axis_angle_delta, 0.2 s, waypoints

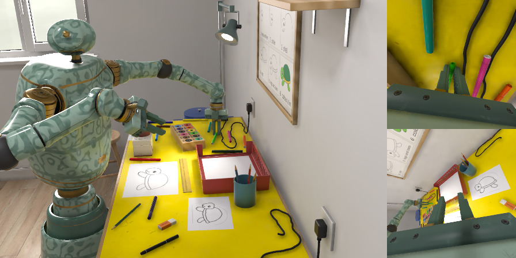R 503 -208 333, 55 64 -54, 26 -75 -61, 27. L 478 582 14, 1 -17 -98, 100 8 0, 11. Base. Camera 970 -1340 769, -28 89 -35, 96 29 -4

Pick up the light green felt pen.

right position: 0.0 0.0 0.0
left position: -0.1 0.0 0.0; rotation: -0.99 0.10 0.01 0.2; gripper: 0.0
base: 0.0 0.0 0.0
